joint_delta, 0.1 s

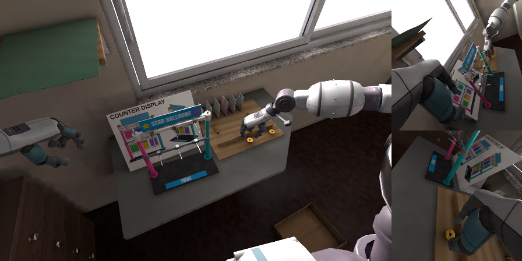R joints 111 47 -103 102 97 -38 -27, 693 -83 60, 1 0 -100, 27 96 0, 23, tips 21 27 153, 23 88 154, 8 55 93. L joints 120 104 -74 105 127 -71 -44, 508 584 419, 15 -14 -98, -69 70 -21, 20, tips 22 -30 153, 23 -86 155, 8 -54 93. Torso joints 428. Base. Camera 132 279 865, 63 -9 -77, -21 -98 -5

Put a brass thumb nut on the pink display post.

R488498500492498506491501t500500500i500500500m500500500 L500500500500500500500501t500500500i500500500m500500500 B500500500
